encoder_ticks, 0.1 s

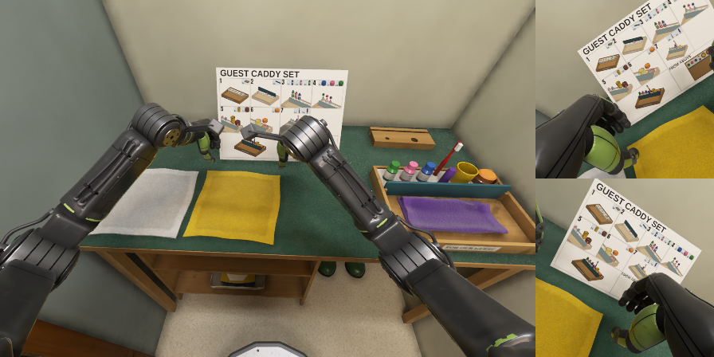R joints 45 10 -41 100 8 -91 51, 570 -33 161, 17 12 -98, 98 -10 16, 32, tips 15 23 124, 21 70 126, 4 70 125, -13 71 122, -28 73 110. L joints 49 32 -40 99 35 -75 38, 592 152 162, 13 -15 -98, -99 10 -14, 32, tips 15 -23 125, 21 -70 126, 4 -70 125, -13 -71 122, -27 -73 109. Torso joints 433. Base. Head 0 48. Camera 103 6 601, 67 0 -75, 0 -100 0
2560,2158,1582,3186,2137,1014,2626,32,15,23,124,21,70,126,4,70,125,-13,71,122,-28,73,110,2601,2407,1597,3174,2444,1192,2478,32,15,-23,125,21,-70,126,4,-70,125,-13,-71,122,-27,-73,109,433,0,0,2048,2048,2595

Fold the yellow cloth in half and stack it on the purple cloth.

2558,2162,1586,3187,2140,1017,2625,32,15,23,124,21,70,126,4,70,125,-13,71,122,-27,72,110,2604,2402,1594,3171,2440,1189,2479,32,15,-23,125,21,-70,126,4,-70,125,-13,-71,122,-27,-73,109,433,-1,7,2063,2048,2595
